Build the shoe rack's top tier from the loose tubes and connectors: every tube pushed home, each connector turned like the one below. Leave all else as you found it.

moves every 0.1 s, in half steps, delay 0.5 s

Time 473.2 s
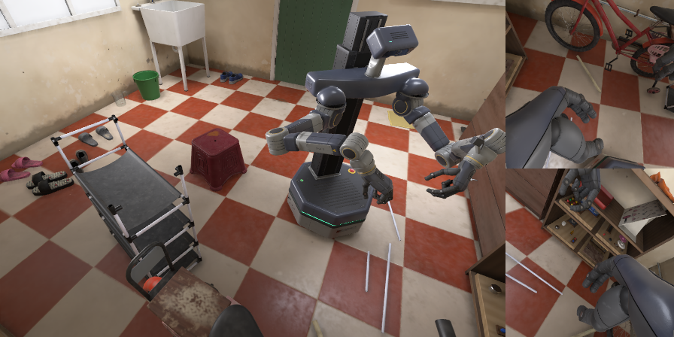C542 R611670401503600499594497465029t515525624i523569625m506569626r490540566l479539560e528646453 L669667417436567536506457590032t515477625i523429625m507430625r490460566l479461560e725676474

R501540502e502544499 L501542502e500544500
R501544502e502546499 L501544502e500544500
R501542502e502544499 L501542502e500542500
R501538502e502542499 L499540503e500540500
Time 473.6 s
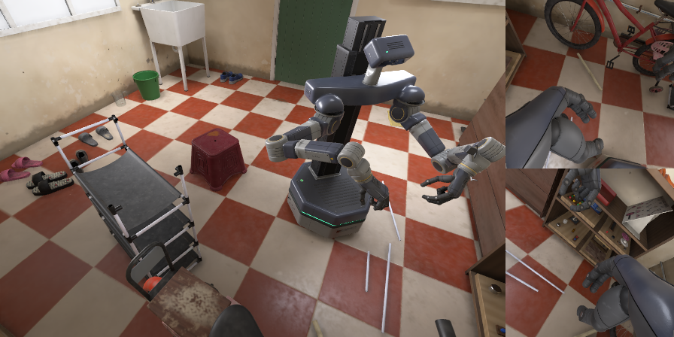C542 R611679401503600499594497465029t515525624i523569625m506569626r490540566l479539560e528654453 L669676417436567536506457590032t515477625i523429625m507430625r490460566l479461560e725684473

R501538502e502540499 L499538503e500540500
R501536502e502538499 L501536502e499538498
R499536503e502538499 L501536502e499538498
R498538501e502540499 L501540502e500540500
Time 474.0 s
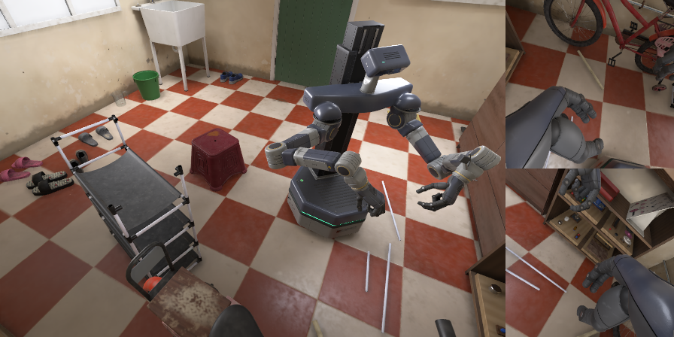C542 R611688401503600499594497465029t515525624i523569625m506569626r490540566l479539560e528664453 L669686417436567536506457590032t515477625i523429625m507430625r490460566l479461560e725694474

R500540500e502540499 L500540500e500540500
R501538502e501540497 L500538500e499540498
R501534502e501540497 L501534502e498538496
R501528502e503534497 L501528502e500534496
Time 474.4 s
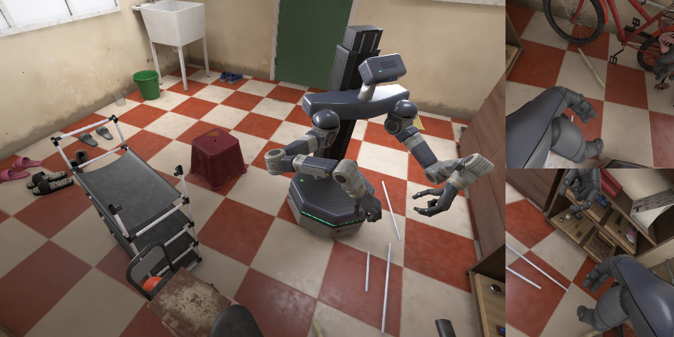C542 R611695401503600499594497465029t515525624i523569625m506569626r490540566l479539560e528672453 L669693417436567536506457590032t515477625i523429625m507430625r490460566l479461560e725702473

R501520502e503524497 L501520502e501524497
R501510502 L501510502
hold
hold
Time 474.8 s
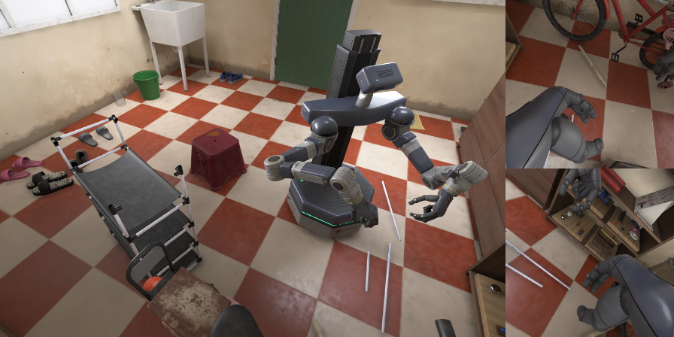C542 R611704401503600499594497465029t515525624i523569625m506569626r490540566l479539560e528681453 L669702417436567536506457590032t515477625i523429625m507430625r490460566l479461560e725711473

hold
hold
R522540510 L507510501510492509500e514506512
R543580519 L512520503520484517500e520514522
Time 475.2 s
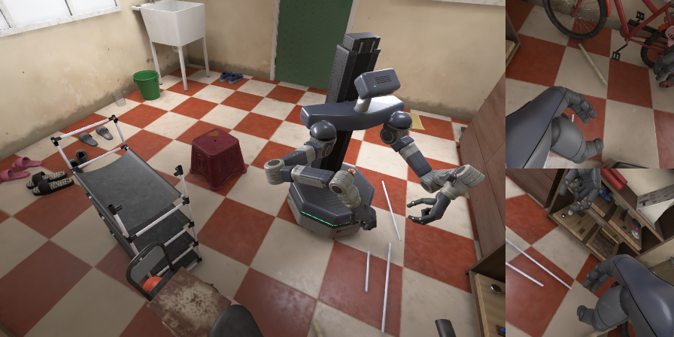C542 R611709401503600499594497465029t515525624i523569625m506569626r490540566l479539560e528686453 L669706417436567536506457590032t515477625i523429625m507430625r490460566l479461560e725716473

R551594524 L517524504524480520500
R551592524 L515522504524480520500
R551592524e516542491 L515522504525480522500
R551594524e519538490 L515524504525480522500
R550592524e522544491 L515524504524482520500
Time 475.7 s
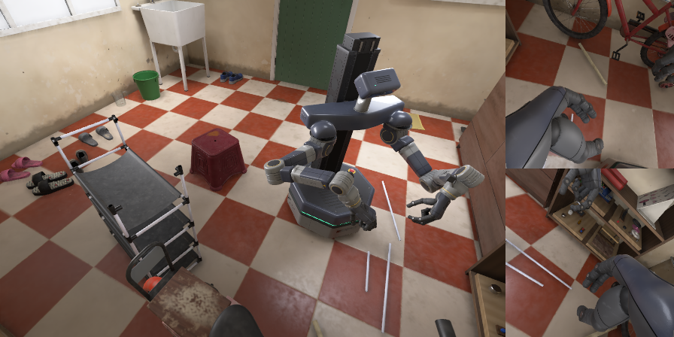C542 R613712402502600499594497465029t515525624i523569625m506569626r490540566l479539560e529688452 L670707417433565537505455589032t515477625i523429625m507430625r490460566l479461560e727717474

R550592524e525548492 L515522504524482520500
R549592523e530546489 L513522505524480520500
R551592522e533548490 L513522505524480520500
R549592523e536550493 L513522505524482520500
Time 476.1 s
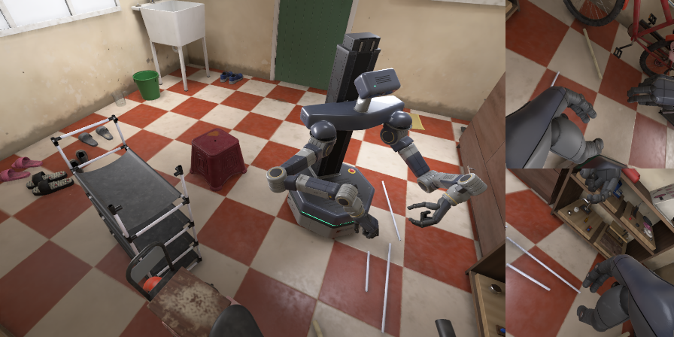C542 R624733407502600499594498465029t515525624i523569625m506569626r490540566l479539560e531698451 L672712417419546536501440580032t515477625i523429625m507430625r490460566l479461560e728723479

R549592523e540554496 L513524505524482520500
R551592524e542554497 L511524506524480520500
R551592524e544554501 L511522506524480520500
R549592523e545554505 L511520506524480520500
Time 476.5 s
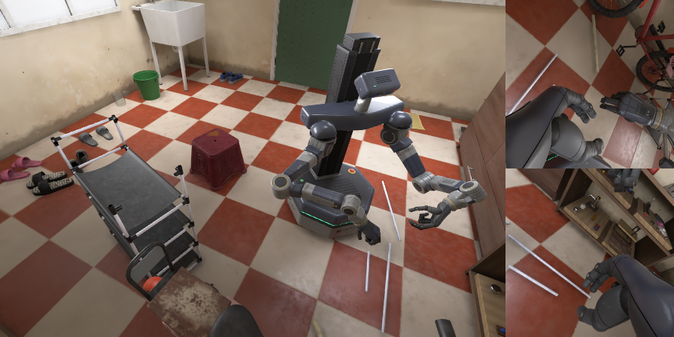C542 R635754412502600500594498465029t515525624i523569625m506569626r490540566l479539560e537707449 L675716418408526529501426567032t515477625i523429625m507430625r490460566l479461560e727730484

R549592523e549554507 L511522506524482520500
R551592522e552552510 L512522508524482520500
R551592522e556550513 L512522508524480520500
R549592523e557546517 L511522506524480520500
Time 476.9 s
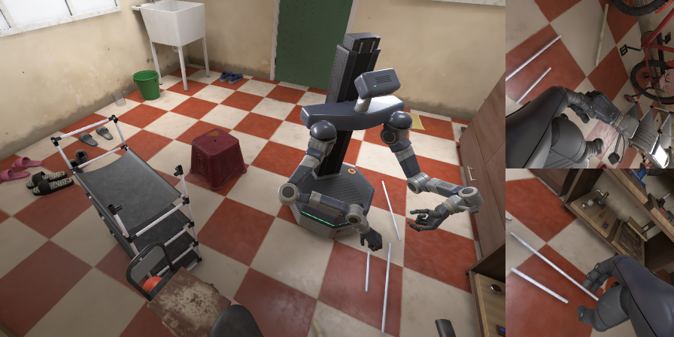C542 R645772416502600500594498465029t515525624i523569625m506569626r490540566l479539560e546719447 L677720418402509520504416555032t515477625i523429625m507430625r490460566l479461560e725737490

R549592523497502499500e560542518 L511522506524482520500
R550592520 L509520507522482521500
R547584519 L508520508521482519500
R527550512 L504512505514488512500
